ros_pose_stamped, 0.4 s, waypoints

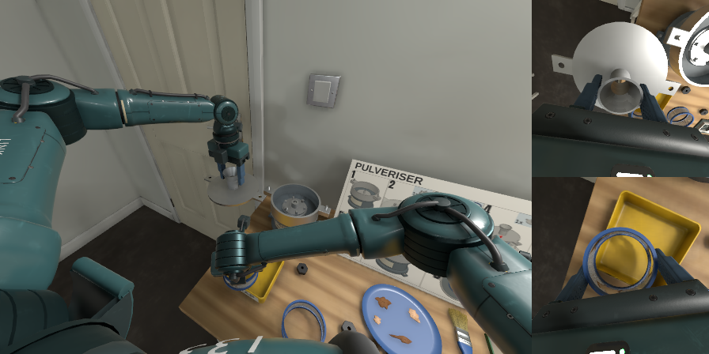R 324 195 61, 31 19 -93, 49 -87 -2, 98. L 504 308 208, 1 0 -100, -10 -99 0, 57. Base. Camera 108 32 563, 74 30 -60, 38 -92 0
right_pose: {position: {x: 0.3244, y: 0.1953, z: 0.0608}, orientation: {x: -0.952, y: -0.248, z: -0.175, w: 0.053}}
right_gripper: {position: 0.0983}
left_pose: {position: {x: 0.5044, y: 0.3082, z: 0.2082}, orientation: {x: 0.999, y: -0.052, z: 0.003, w: 0.001}}
left_gripper: {position: 0.0574}
base: {forward: 0.0000, left: 0.0000, turn_left: 0.000}

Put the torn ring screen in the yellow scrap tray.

right_pose: {position: {x: 0.3230, y: 0.1949, z: 0.0461}, orientation: {x: -0.953, y: -0.249, z: -0.164, w: 0.051}}
right_gripper: {position: 0.1099}
left_pose: {position: {x: 0.5056, y: 0.3090, z: 0.2093}, orientation: {x: 0.999, y: -0.052, z: 0.002, w: 0.002}}
left_gripper: {position: 0.0476}
base: {forward: -0.0002, left: 0.0000, turn_left: 0.000}
